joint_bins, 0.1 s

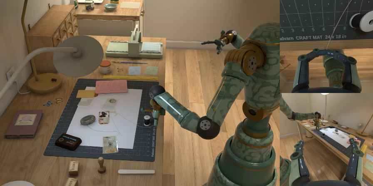R joints 21 27 -6 110 111 -79 23, 355 -65 245, -2 100 -7, 98 3 17, 83, tips 0 -50 96, 0 49 97. L joints -14 45 22 111 49 -102 130, 257 386 50, 0 0 -100, 63 -77 0, 0, tips 0 3 85, 0 -3 86. Torso joints 358. Camera -513 1136 940, 63 -54 -56, -65 -76 0

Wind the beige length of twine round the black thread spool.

128 128 128 128 128 128 128 255 128 128 128 128 128 128 128 128 128 128 128 128 128 0 128 128 128 128 128 128 128
